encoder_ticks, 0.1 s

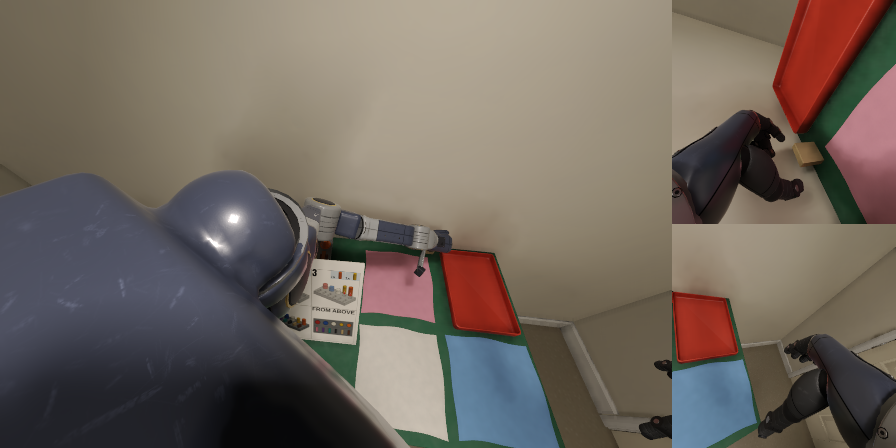R joints 59 57 -62 119 44 -98 34, 461 -240 376, 0 0 -100, 100 0 0, 96, tips 15 -12 123, 21 106 124, 4 106 125, -13 107 122, -28 104 102. L joints 35 50 -95 55 18 -24 3, 647 194 78, 40 39 -83, -69 72 0, 40, tips 15 -9 125, 15 -84 126, 6 -43 74, -10 -41 66, -21 -39 59. Torso joints 725. Base. Head 52 52. Camera 81 59 800, 38 48 -79, 79 -62 0
2722,2701,1344,3405,2552,928,2438,96,15,-12,123,21,106,124,4,106,125,-13,107,122,-28,104,102,2442,2619,970,2678,2248,1778,2079,40,15,-9,125,15,-84,126,6,-43,74,-10,-41,66,-21,-39,59,725,0,0,2048,2639,2640

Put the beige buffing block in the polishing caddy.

2722,2701,1344,3405,2552,928,2438,96,15,-12,123,21,106,124,4,106,125,-13,107,122,-28,104,102,2415,2599,1008,2652,2182,1778,2104,36,15,-13,125,15,-78,126,6,-43,73,-10,-41,65,-21,-39,58,725,0,0,2048,2638,2640
